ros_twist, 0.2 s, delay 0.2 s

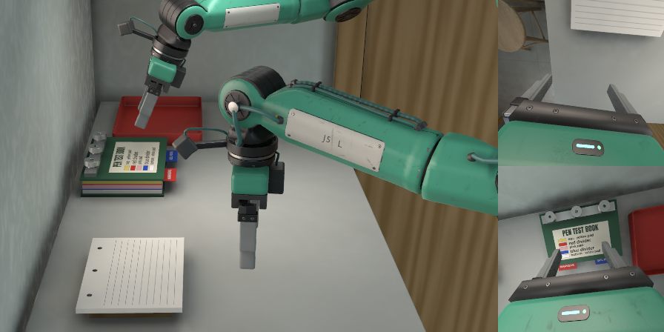R 768 -127 129, 37 3 -93, 10 -99 1, 80. L 540 357 122, 0 0 -100, 0 -100 0, 110. Base. Camera 509 1388 668, 3 -92 -39, -100 -4 3

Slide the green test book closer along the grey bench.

right_twist: {linear: {x: 0.006, y: 0.001, z: -0.129}, angular: {x: 0.00, y: 0.00, z: 0.00}}
right_gripper: {position: 0.080}
left_twist: {linear: {x: 0.000, y: 0.000, z: 0.000}, angular: {x: 0.00, y: 0.00, z: 0.00}}
left_gripper: {position: 0.110}
cmd_vel: {linear: {x: 0.000, y: 0.000}, angular: {z: 0.00}}
